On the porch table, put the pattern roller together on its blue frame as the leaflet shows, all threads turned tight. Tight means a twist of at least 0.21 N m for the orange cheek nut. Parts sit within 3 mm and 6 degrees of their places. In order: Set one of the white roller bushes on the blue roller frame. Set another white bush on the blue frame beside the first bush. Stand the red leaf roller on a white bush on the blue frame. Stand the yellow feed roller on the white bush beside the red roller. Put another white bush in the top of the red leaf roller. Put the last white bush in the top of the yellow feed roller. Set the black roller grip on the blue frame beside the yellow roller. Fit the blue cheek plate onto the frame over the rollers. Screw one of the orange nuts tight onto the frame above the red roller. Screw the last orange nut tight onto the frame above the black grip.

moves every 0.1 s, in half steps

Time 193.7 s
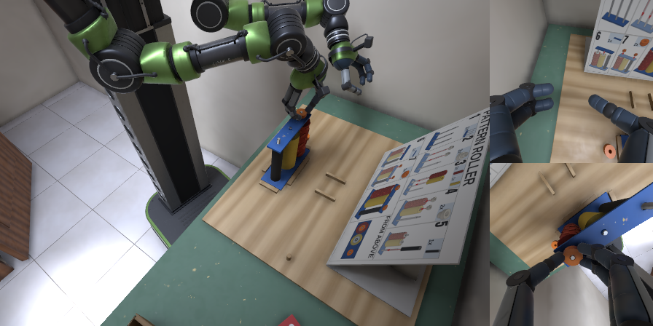C551 R534624395500600500408500460019t500482644i512518646m488518646e432577385 L583627421559571461445500416046t500532629i512469631m488469631e473582458

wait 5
R496498501
hold
hold
Rt500513495i500489496m500488496
R496498502500496500500t500501500i500499500m500499500
R496498502500466500500t500499500i500501500m500501500
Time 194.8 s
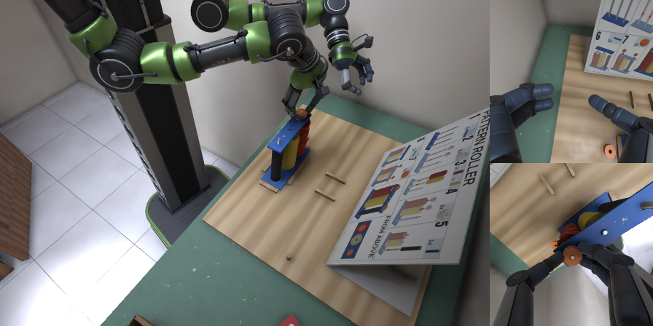C551 R534624395500600499409500460020t500481644i512518646m488519646e432577385 L583627421559571461445500416046t500532629i512469631m488469631e473582458

R496500502500432500500t500498500i500502500m500503500
R496500501502408500500t500498500i500502500m500503500
R496500501502404500500t500502500i500497499m500497499
R498496500502432500500t500515495i500487496m500487496
